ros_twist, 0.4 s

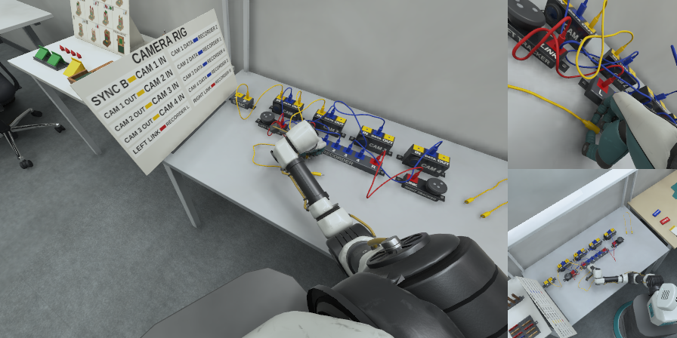R 452 -476 777, -7 -5 -100, 47 -88 1, 4, tips 18 32 106, 18 59 108, 7 43 74, -10 40 66, -21 39 60. Base. Head -29 50. Camera 88 -41 1402, 52 -31 -80, -48 -88 3

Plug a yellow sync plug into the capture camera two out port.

twist: {linear: {x: 0.000, y: 0.000, z: 0.000}, angular: {x: 0.00, y: 0.00, z: 0.00}}
gripper: {position: 0.000}
thumb: {thumb_x: 0.001, thumb_y: 0.009, thumb_z: -0.004}
index: {index_x: 0.001, index_y: -0.006, index_z: -0.004}
middle: {middle_x: 0.000, middle_y: 0.000, middle_z: -0.003}
ring: {ring_x: 0.000, ring_y: -0.001, ring_z: -0.003}
little: {little_x: 0.000, little_y: 0.001, little_z: -0.003}
cmd_vel: {linear: {x: 0.000, y: 0.000}, angular: {z: 0.000}}
head: {pan: 0.00, tilt: 0.00}
